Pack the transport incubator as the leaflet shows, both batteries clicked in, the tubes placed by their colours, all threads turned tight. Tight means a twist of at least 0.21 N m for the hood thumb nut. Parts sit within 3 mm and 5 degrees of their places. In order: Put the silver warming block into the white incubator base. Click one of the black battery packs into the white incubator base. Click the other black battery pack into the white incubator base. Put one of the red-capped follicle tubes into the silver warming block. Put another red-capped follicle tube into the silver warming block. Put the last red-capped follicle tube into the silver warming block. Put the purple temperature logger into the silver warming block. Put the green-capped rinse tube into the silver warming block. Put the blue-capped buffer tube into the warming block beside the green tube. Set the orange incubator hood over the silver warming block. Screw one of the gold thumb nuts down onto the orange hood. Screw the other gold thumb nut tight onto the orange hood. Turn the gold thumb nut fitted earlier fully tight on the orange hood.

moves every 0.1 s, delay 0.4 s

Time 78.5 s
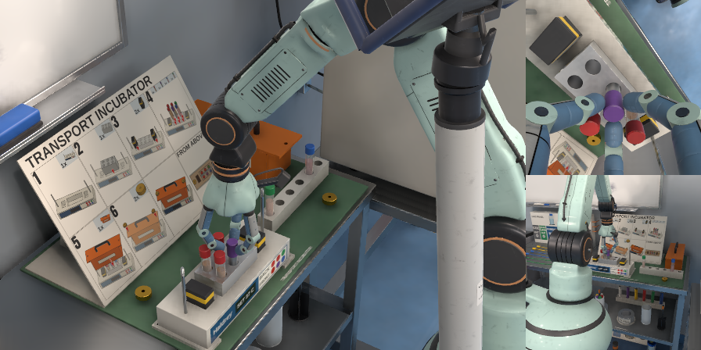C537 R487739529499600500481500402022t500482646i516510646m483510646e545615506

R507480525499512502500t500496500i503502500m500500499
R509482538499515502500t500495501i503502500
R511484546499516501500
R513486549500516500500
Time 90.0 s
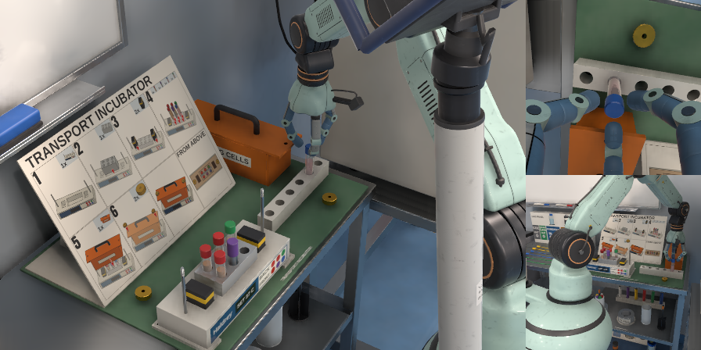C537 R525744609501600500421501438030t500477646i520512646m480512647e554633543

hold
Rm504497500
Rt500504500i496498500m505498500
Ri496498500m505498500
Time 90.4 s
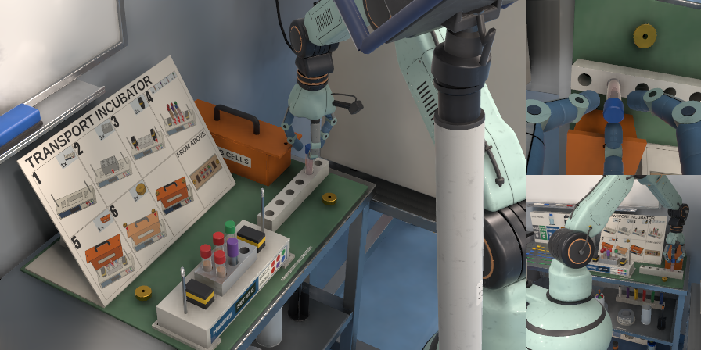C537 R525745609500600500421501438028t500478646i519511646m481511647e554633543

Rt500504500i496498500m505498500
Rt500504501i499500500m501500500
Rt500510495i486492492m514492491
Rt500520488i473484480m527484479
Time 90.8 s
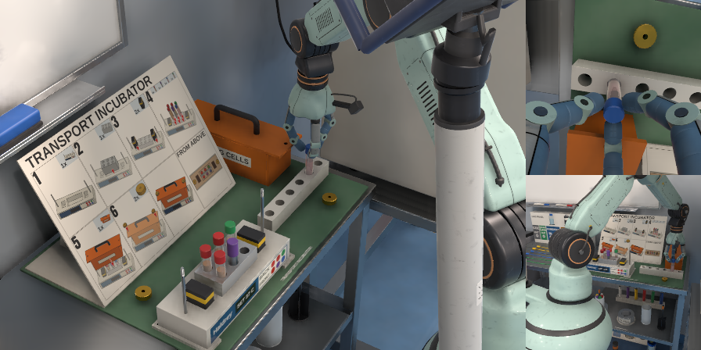C537 R525745609500600500421501438017t500483646i515508647m486508647e554633543

Rt500528480i464479468m536479467
Rm535480469
Ri466480470
Rt500526483
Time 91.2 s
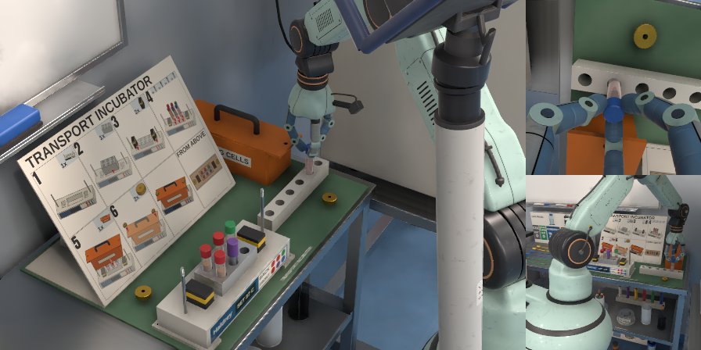C537 R525745609500600500421501438013t500485646i513508646m488507646e554633543

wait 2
R500489500
R500478500
R499473499
R497473496500498500500
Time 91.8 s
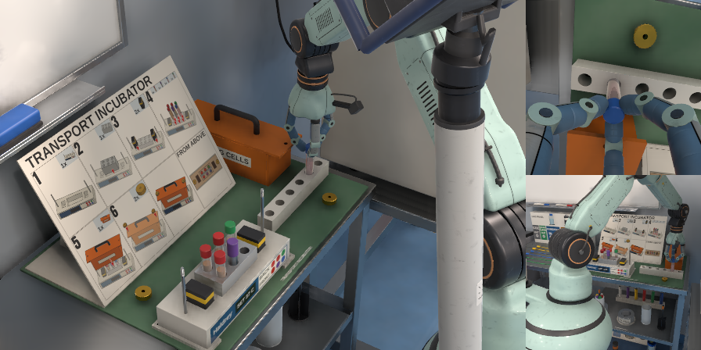C537 R525745609500600500421501438012t500486645i512508646m488507646e554633543

R489476486500495500500
R481480475500491500500
R475484466500489500500
R471485462500489500500
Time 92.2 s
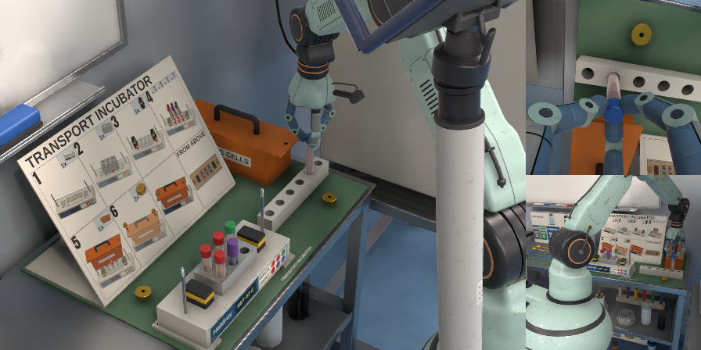C537 R524736608500600500422501438012t500486645i512508646m488507646e555628539

R470487460500489500500
R471489460500489500500
R472490460500489500500
R472490459500489501500
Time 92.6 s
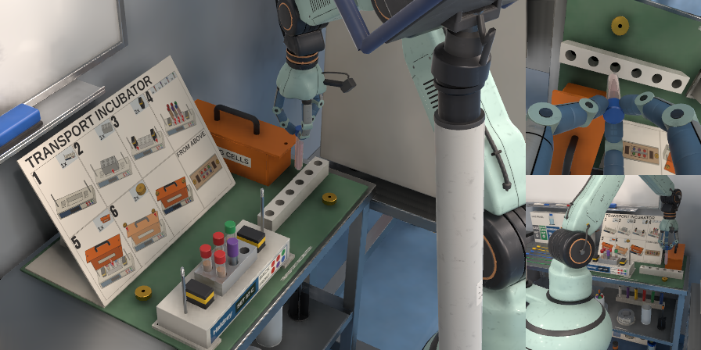C537 R517729599500600501429501429012t500486645i512508646m488507646e554623532

R474491458500489501500
R476491456499489501500
R481492455499489500500
R487493454500488499500
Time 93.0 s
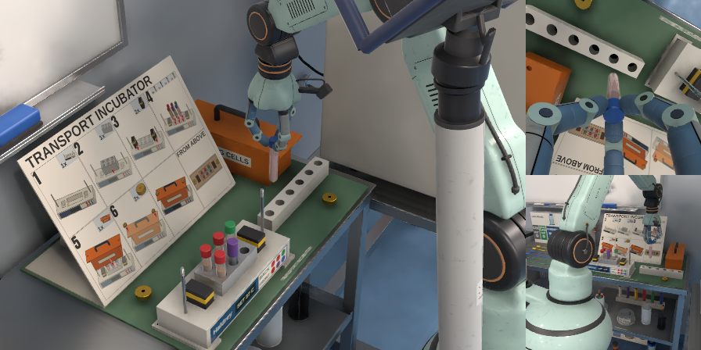C537 R505723581500600502442502419012t500486645i512508646m489507646e552618521

R496496452499487498500
R503499453498488497500
R502502459498489498500
R498506469499491500500
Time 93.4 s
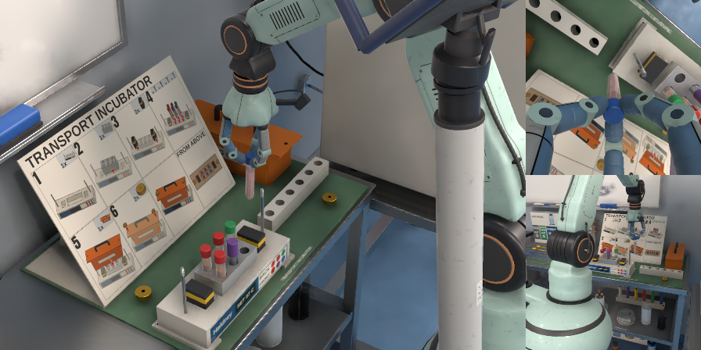C537 R494720563499600502456502410012t500486645i512508646m489507646e553614512

R496511480499494501500
R496514490499497502500
R498510496
hold
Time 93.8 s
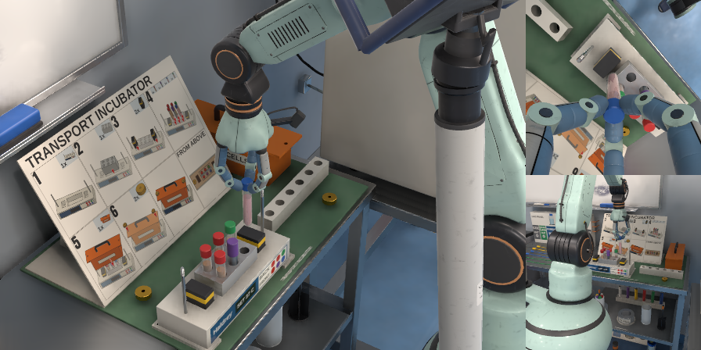C537 R494719543502600502473502404012t500486645i512508646m489507646e556610504

hold
hold
R500503501
R501507500499500500500
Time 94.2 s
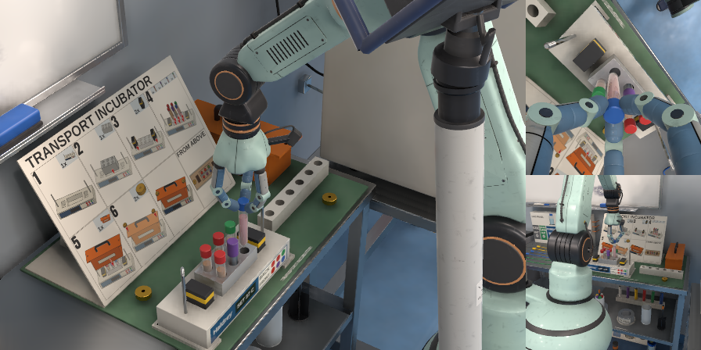C537 R492724537500600501479501402012t500486645i512508646m489507646e555610503

R501508500
R500507500
R500507500
R500509500
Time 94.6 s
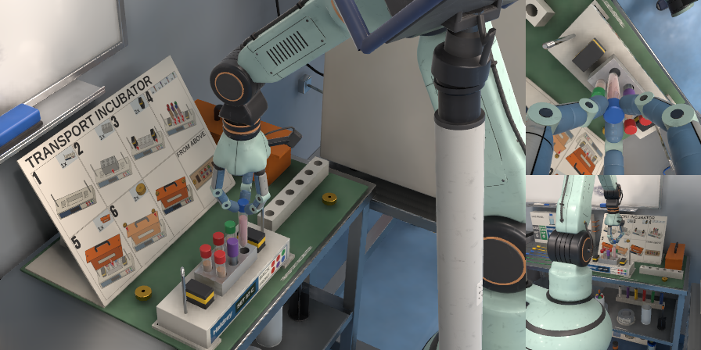C537 R492725537500600501479501402012t500486645i512508646m489507646e555610504

R500514500i465480469m534480470
R500519500
R499520500
R500520500
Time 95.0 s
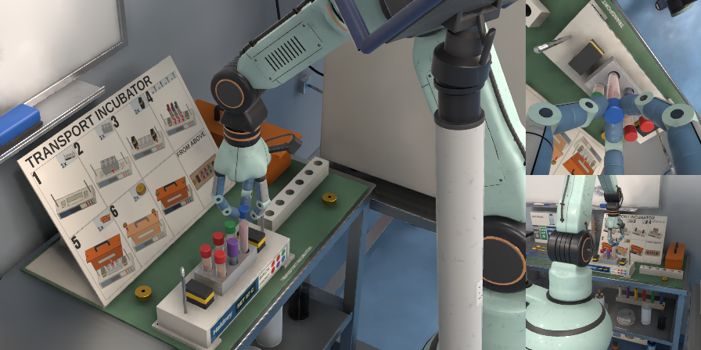C537 R492728537500600500479500402012t500486645i512508646m489507646e553611505

R500514500
R500509500t500520488i472484479m527485480
Rt500507497i489494495m510494495
R500501500t500499500i501500500m499500500
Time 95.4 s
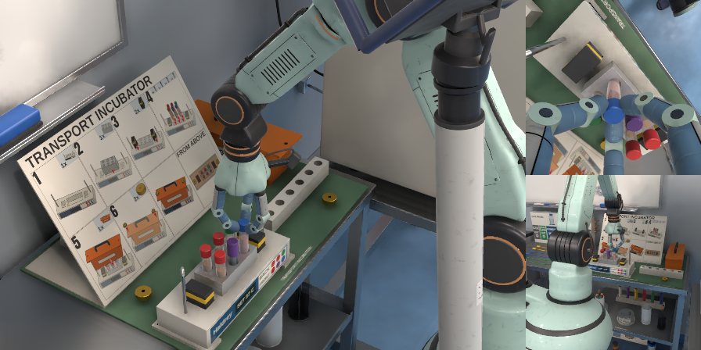C537 R492736537500600500479500402012t500486645i512508646m488507646e549613507

Rt500497500i502501500m498501500
Rt500497499i503502499m498502499
hold
Rt500499500i501501500m499501500
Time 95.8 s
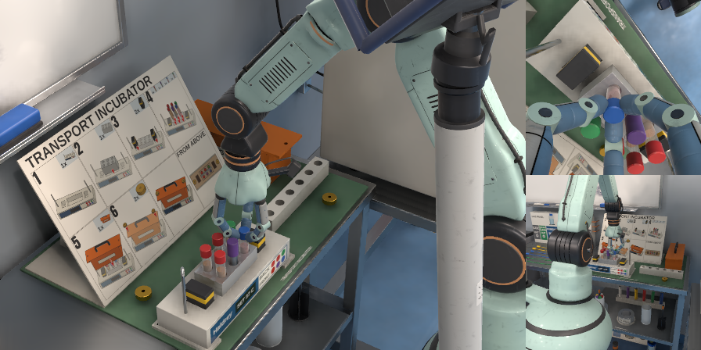C537 R492739537500600500479500402013t500485646i513508646m488507646e547615508

Rt500501500
Rm498501500
Rm498501501
hold
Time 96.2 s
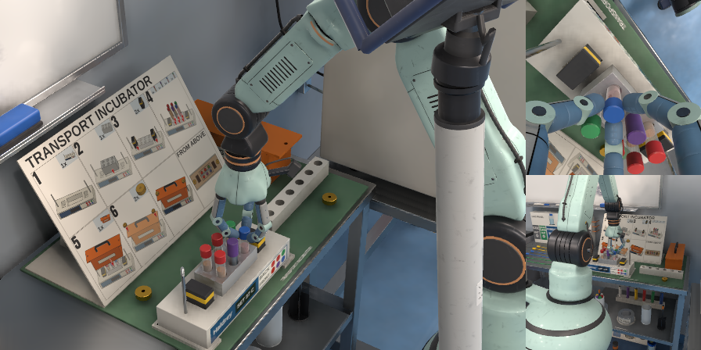C537 R492739537500600500479500402019t500482645i516510645m486508645e547615508

Rm498502501
hold
R500499500
R500490500
R499480501500503500500
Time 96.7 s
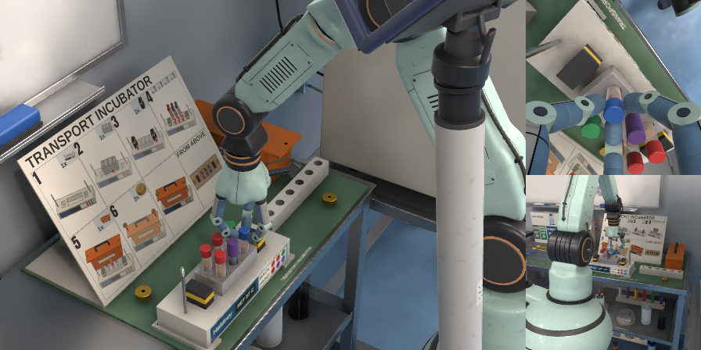C537 R492739537500600500479500402019t500483645i516510646m485509646e547615508

R498477509499516502500t500498501i501500500m498500500
R496479519499531503500t500492501i506503500m494503500
R494482528498541504500t500490501i508504500m493504500
R493484534498544505500t500492501
R494487537498545506500i504502501m496502501
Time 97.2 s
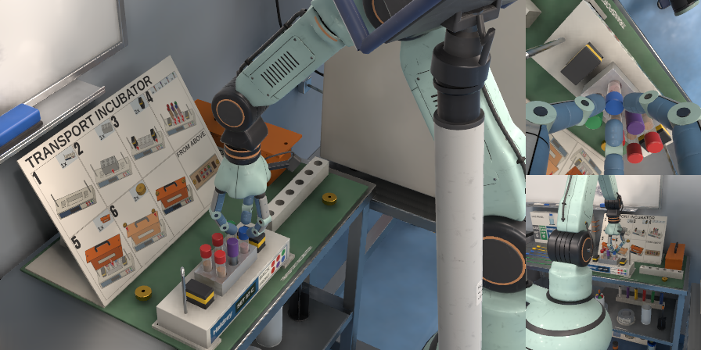C537 R492735537500600500477500403020t500483645i516510646m484510646e549613507

R496490539498545506500
R497493541498544506500
R498494544498545506500
R499496544498545506500
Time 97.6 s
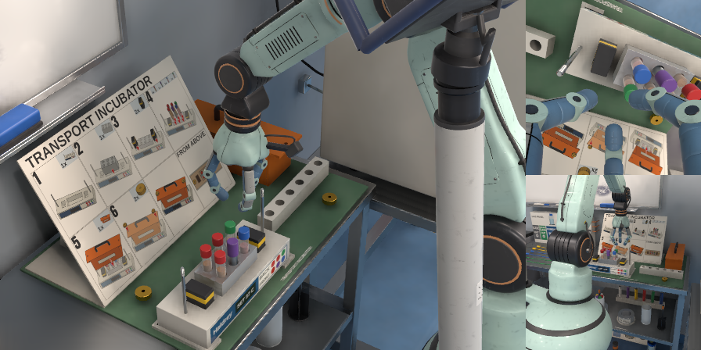C537 R490726548493600500429495430036t500474646i522513646m478513646e552613509

R500497545498545507500
R501498545498544507500
R501499546497544507500
R502500546497545508500
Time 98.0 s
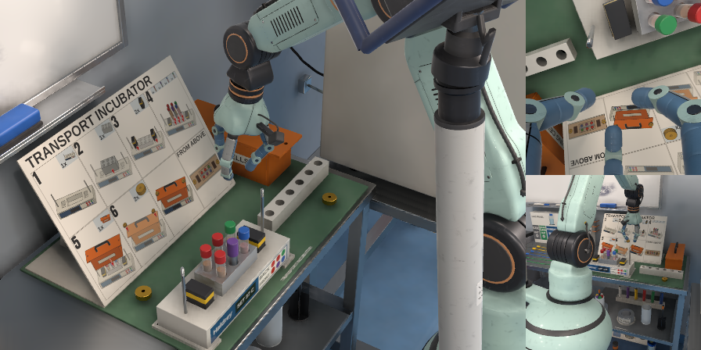C537 R488723566486599503402486490040t500472647i524514647m476514647e552615514

R502500545498544508500
R502501545497545508500
R502502544497544508500
R502503543498544509500
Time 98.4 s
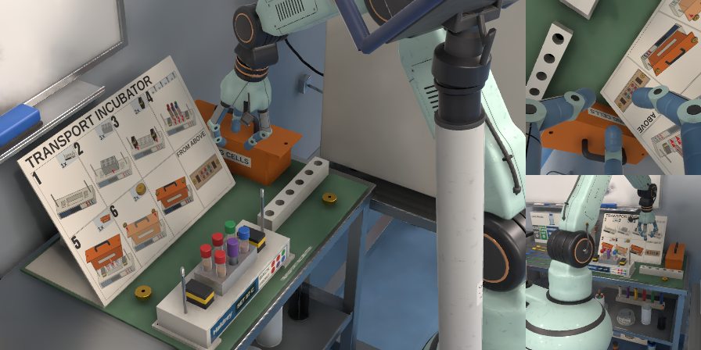C537 R488722586480597511419478554040t500472647i524514647m476514647e551619522

R501505542498544509500
R501507540497544510500
R500510537497542509500
R499514528498533507500
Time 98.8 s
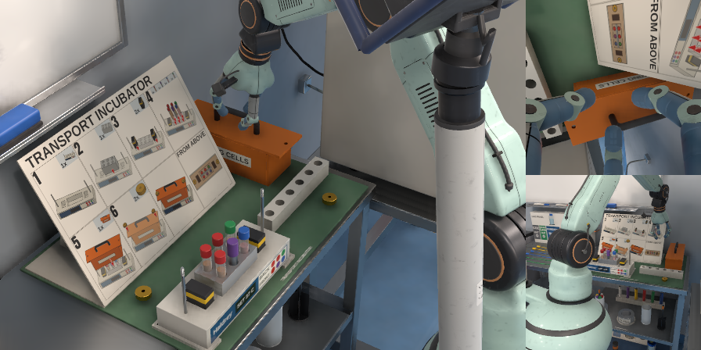C537 R489722606479596519474476593040t500472647i524514647m476514647e549625530

R498515518500521505500
R498510509500510503500
hold
R500500500501500500500
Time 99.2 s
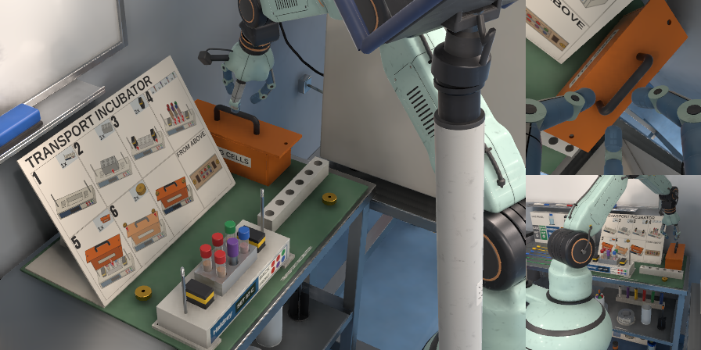C537 R490725624482595527539481590040t500472647i524514647m476514647e546634539

hold
hold
R500505502
R500511504
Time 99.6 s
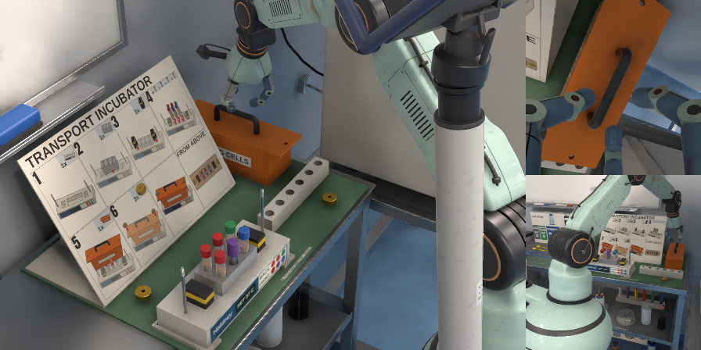C537 R489730629483594530557485581040t500472647i524514647m476514647e544639543

R498516506
R497519506
R497519506
R497518506
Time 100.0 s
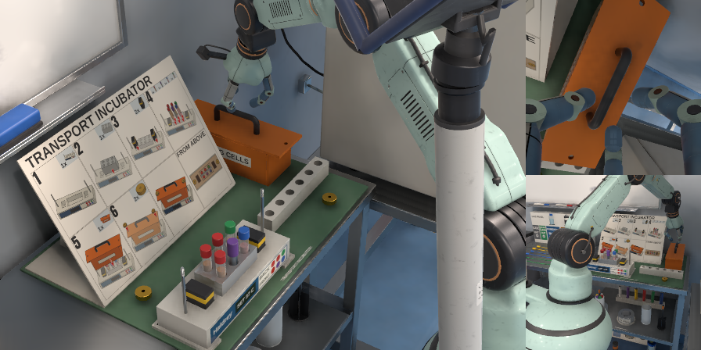C537 R489730629484594530557484581040t500472647i524514647m476514647e544639543

R497515505
R498510503
R499505501
hold
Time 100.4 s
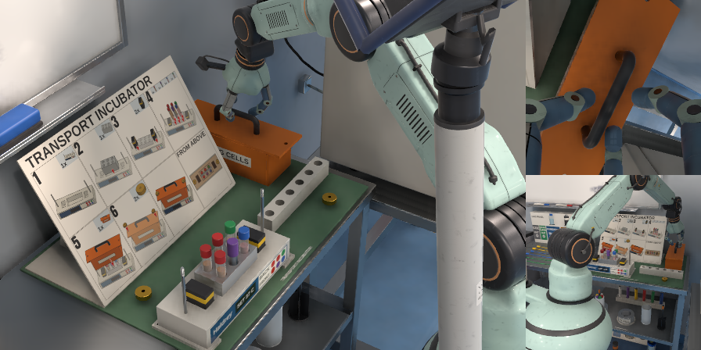C537 R488738632484594530557484581040t500472647i524514647m476514647e542644546

hold
Rt500505500i495497500m505497500
hold
Rt500505500i495497500m505497500
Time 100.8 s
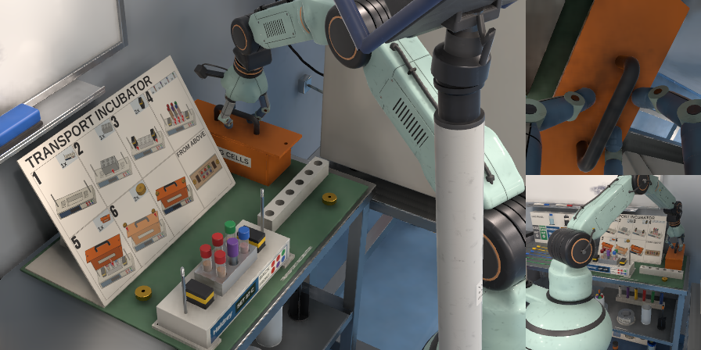C537 R487743633484594530557484581040t500472647i524514647m476514647e541648548

Rt500505500i495497500m505497500
Rt500505500i495497500m505497500
Rt500505500i495497500m505497500
Rt500505500i495497500m505497500
Rt500505500i495497500m505497500
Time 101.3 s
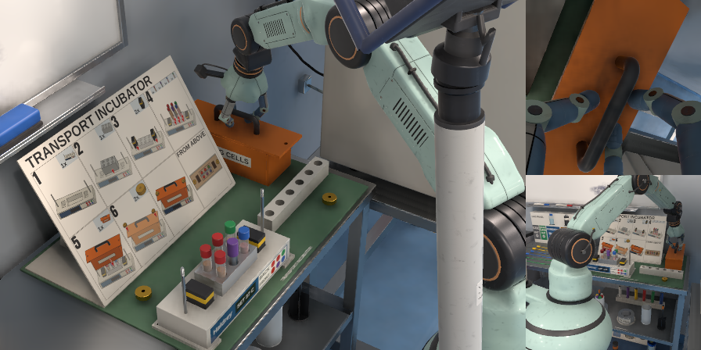C537 R487742633483594530557484581028t500478647i519511647m481511647e541648548

Rt500505500i495497500m505497500
Rt500505500i495497499m506497499
Rt500505500i494497499m506497499
Rt500505500i495497500m505497500
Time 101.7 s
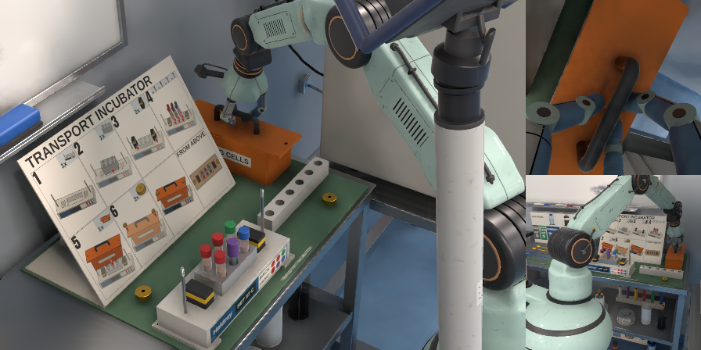C537 R487742633483594530557484581017t500483647i514508647m486508647e541648548

Rt500500499i496497500m504497500
Rt500506497i493496496m507496496
Rt500516491i482490486m518490486
Rt500516491i481490485m518490485
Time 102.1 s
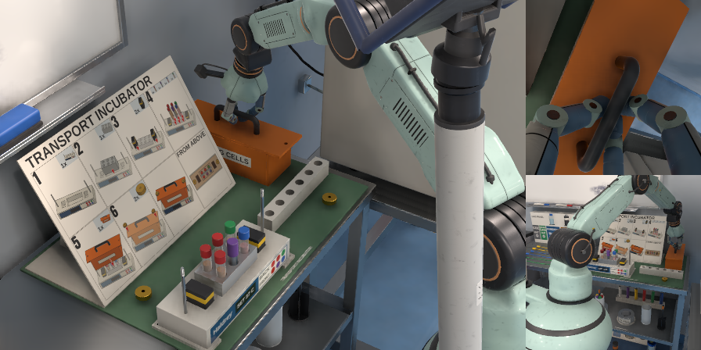C537 R487743633483594530557484581002t500490647i508505647m493505647e541648548

Rt500515492i482490487m518491487
Rt500515492i482490487m518490487
Rt500516491i481490486
Ri481489486m519490486
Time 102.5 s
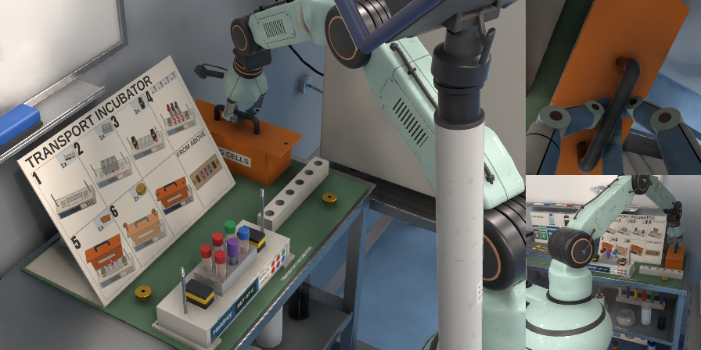C537 R487743633484594530557484581000t500492646i506503646m495502646e541648548

Rt500517490i480489485m520489485
Rt500519488i477487481m523487481
Rt500521487i475485479m525486479
Rt500521486i474485478m526486478
R501498499t500522486m526485478
Ri473485477m527485477
R500498500t500523485i473484476m527485476
Rt500523484i472484475m528484475
Ri471483474m529484474
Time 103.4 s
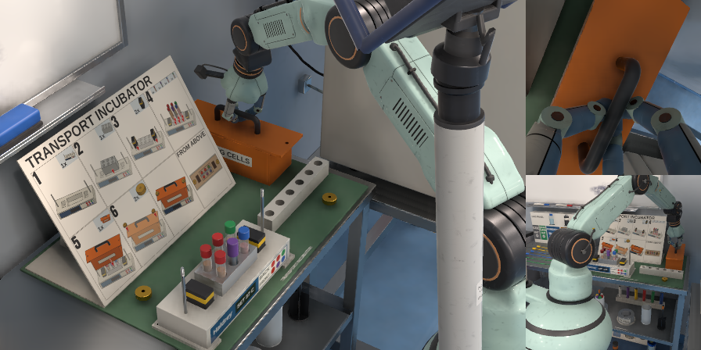C537 R487743633484594530557484581000t500493646i505503646m495503645e541648548

Rt500524483
R501493500i470483472m530483472
R501482500t500525482i470482471
R505471501500501500500i469482471m531482471
R513463503500502500500t500527480i468481468m532481468
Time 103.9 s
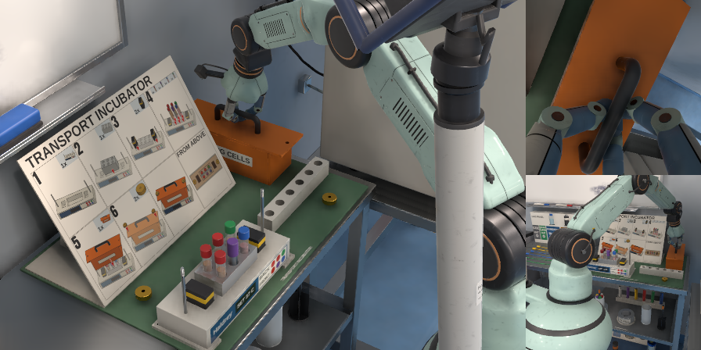C537 R487743633484594530557484581000t500493645i505503646m495503645e541648548

R520457501500503500500i467481467m533481467
R525454496
R528455490
R530458485499499499500
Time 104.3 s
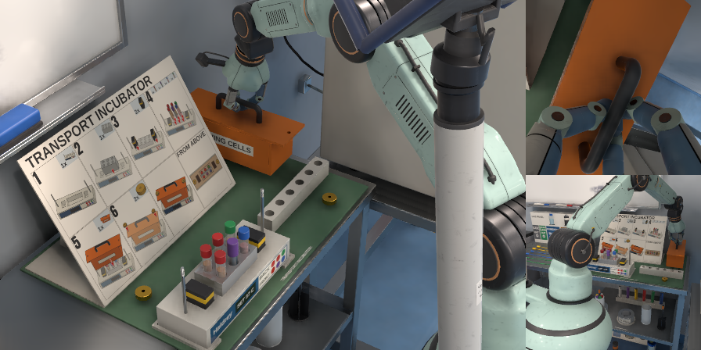C537 R489734634484594531558484580000t500494645i505503645m495503645e542645546

R528460479499496499500
R524463471499492500500
R517466463500488500500
R507473458500484499500
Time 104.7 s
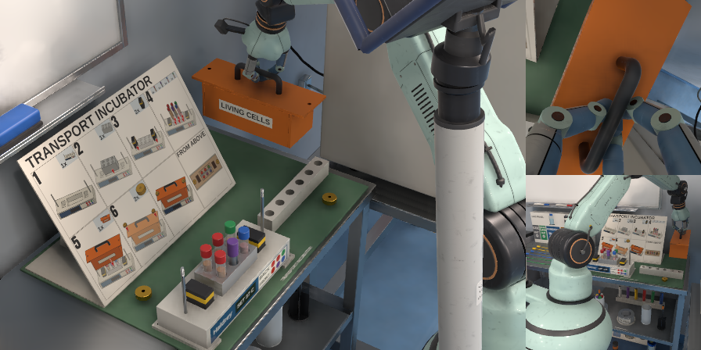C537 R500715631484594531559484579000t500494645i505503645m495503645e550633540

R499479456499482499500
R493483455499481500500
R490486456499481500500
R489488458499481500500
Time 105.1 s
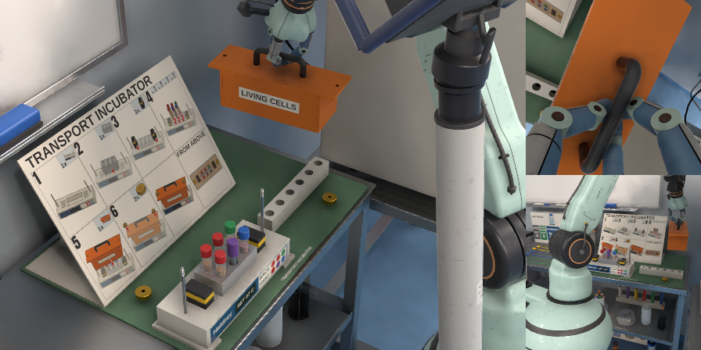C537 R509700618480593529548483586000t500494645i505503645m495503645e559618527

R487490459499480500500
R487492460499480499500
R486493461499481499500
R486494462499481500500
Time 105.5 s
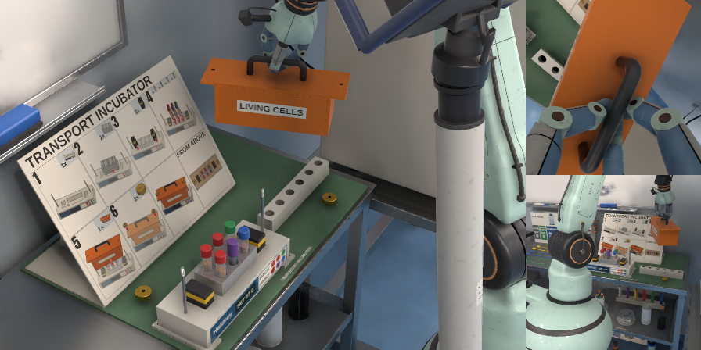C537 R506693599473594523522483596000t500494645i505503645m495503645e564610514

R487495462499481500500
R486496462499481500500
R486497463499481500500
R487498465499481500500
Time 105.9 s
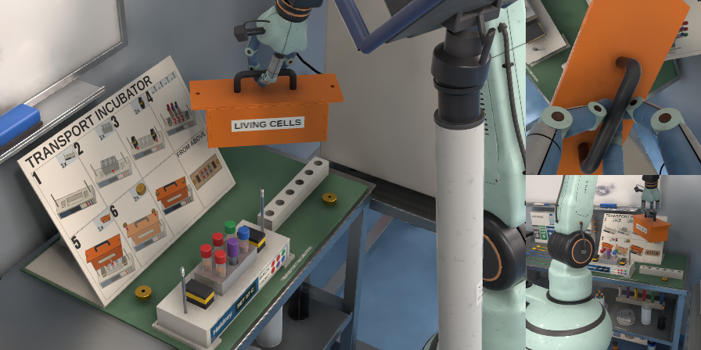C537 R500690581469594514494483598000t500494645i505503645m495503645e568607505

R487500465499481500500
R487501465499481500500
R488503465500481500500
R488505465500482500500
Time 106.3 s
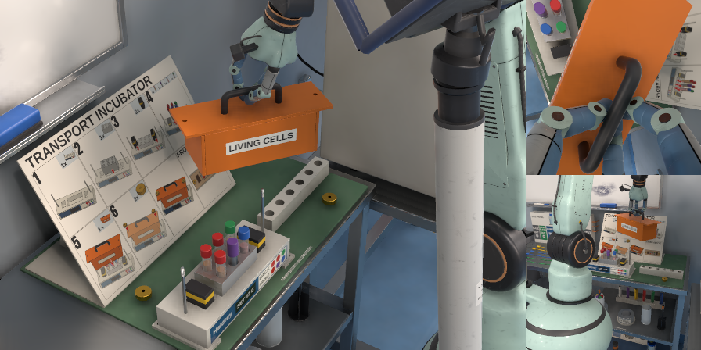C537 R494689565466594504466484593000t500494645i505503645m495503645e570605499

R488508465500482500500
R489512465499482500500
R491513469499484501500
R493513473499486501500
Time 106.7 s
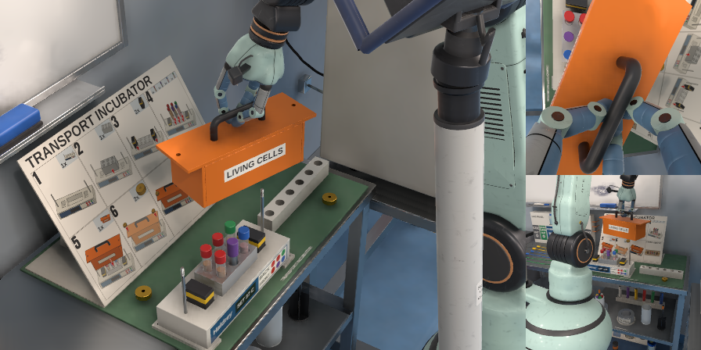C537 R489690549467594495441483579000t500494645i505503645m495503645e571604497

R495509482499491501500
R498504493499496500500
hold
hold
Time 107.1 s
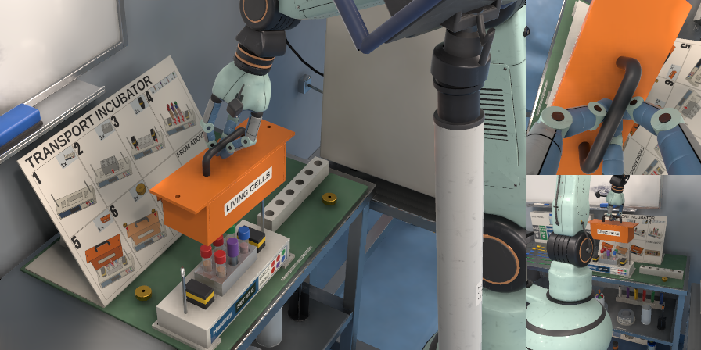C537 R484696533469594486422483560000t500494645i505503645m495503645e570604496

hold
R500503499501500500500
R501508499502501500500
R501510498
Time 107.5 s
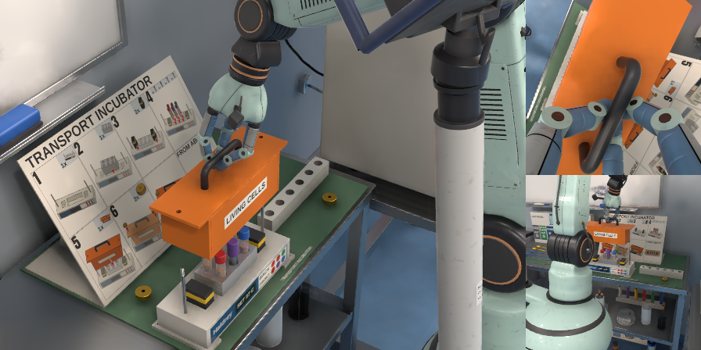C537 R483698531469594484420484557000t500494645i505503645m495503645e569605497

R501511498501501500500
R501516499501501500500
R501521500
R500523500
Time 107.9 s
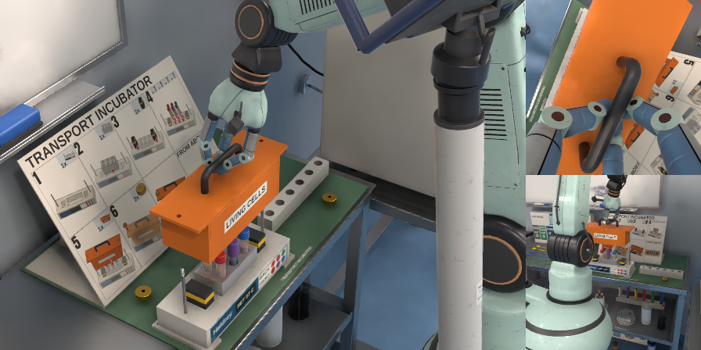C537 R483701531469594485420483558000t500494645i505503645m495503645e569605497

R500523500
R500522500
R500522500
R501519500
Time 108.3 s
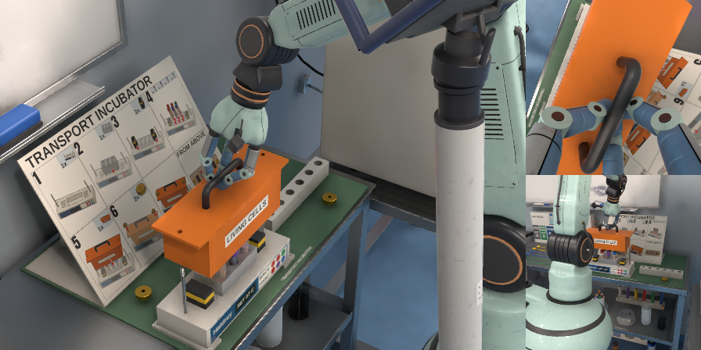C537 R483709531469594487421482558000t500494645i505503645m495503645e567605498

R501513501
R501506500
hold
R500499500
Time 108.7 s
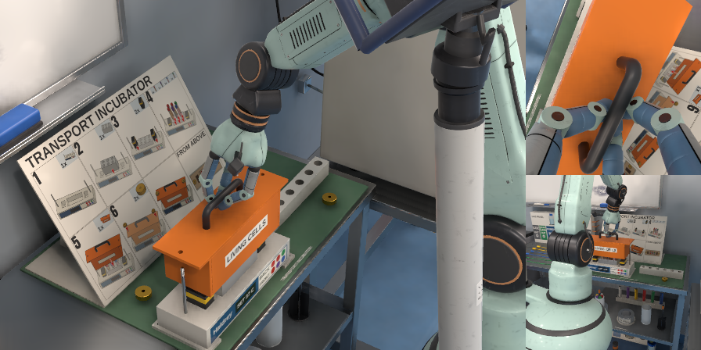C537 R483719530469594486421482558000t500494645i505503645m495503645e562607501

hold
hold
hold
hold
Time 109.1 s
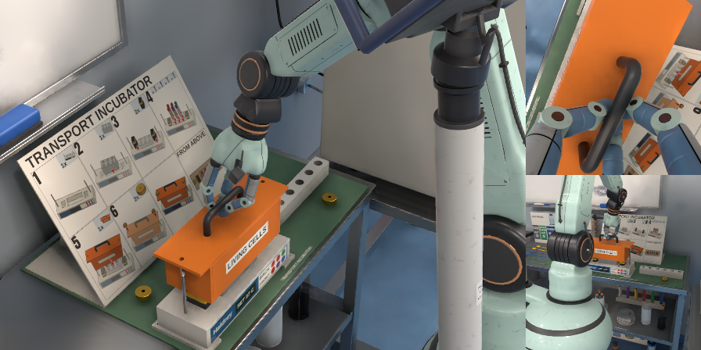C537 R483722530469594486421482558000t500494645i505503645m495503645e560608503

R500499500
hold
hold
hold
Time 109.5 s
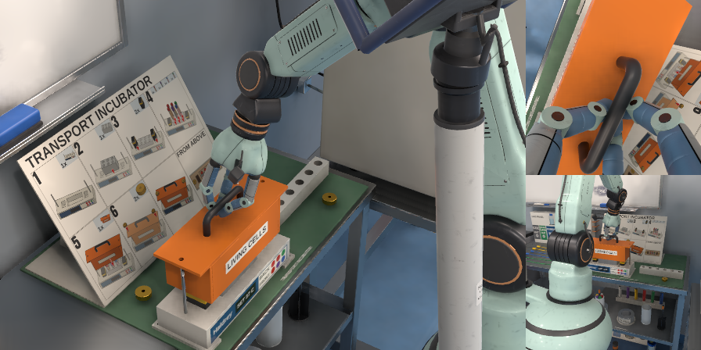C537 R483722531469594486421482558000t500494645i505503645m495503645e560608503

R501501500
R501503500
R501504500
R500504500
R500504500
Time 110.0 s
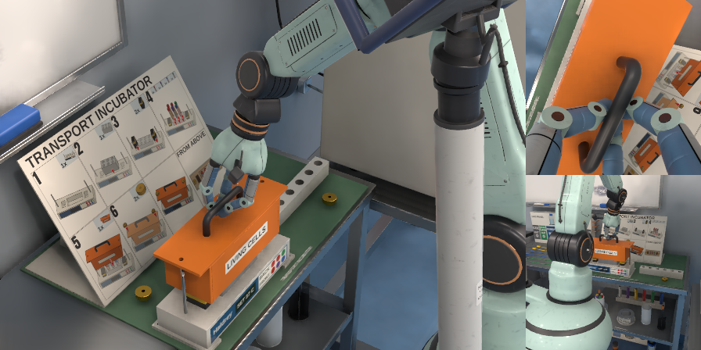C537 R483722531469594486421482558000t500494645i505503645m495503645e560608503

R500504500
R501504500
R501504500
hold
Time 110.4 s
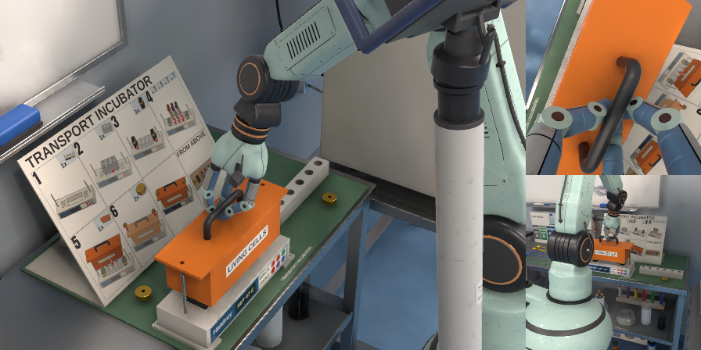C537 R483724531469594486421482558000t500494645i505503645m495503645e559609503

R500500500
hold
hold
R501504500
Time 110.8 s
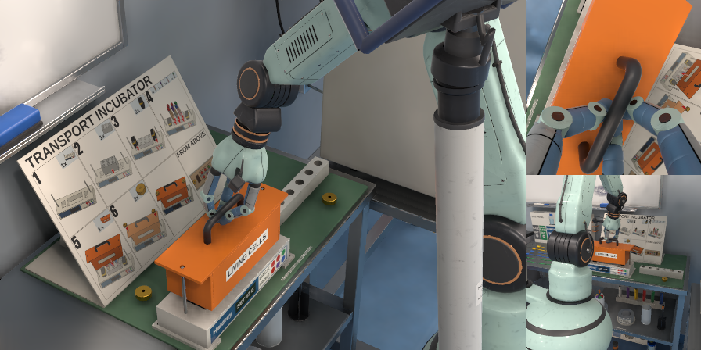C537 R483726531469594486421482558000t500494645i505503645m495503645e558609504

R501508500
R500508501
R500507500i468481468
Rt500517487i478487479m523487479
Rt500496497i500500495m500500495
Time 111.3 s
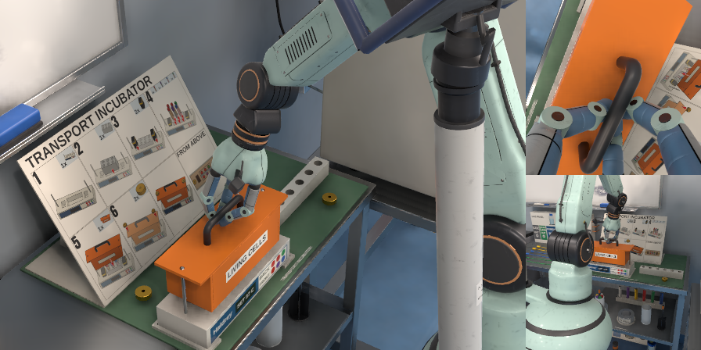C537 R483728531469594486421482558000t500494645i505503645m495503645e556610505

Rt500480501i517510501m483510501
Rt500480502i519511502m480512502
Rm483510504
Rt500494501m492505501
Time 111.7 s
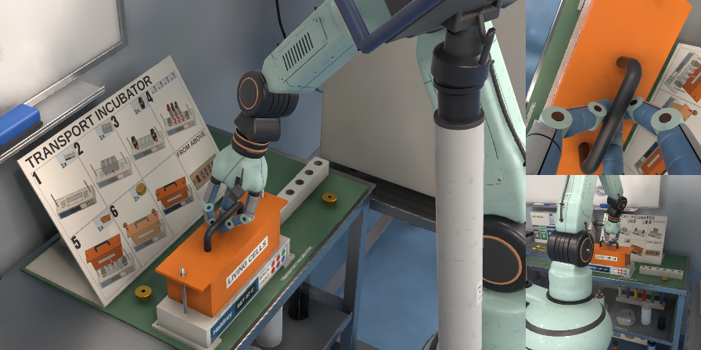C537 R483730531469594486421482558000t500494645i505503645m495503645e555611506

hold
hold
hold
R503490502
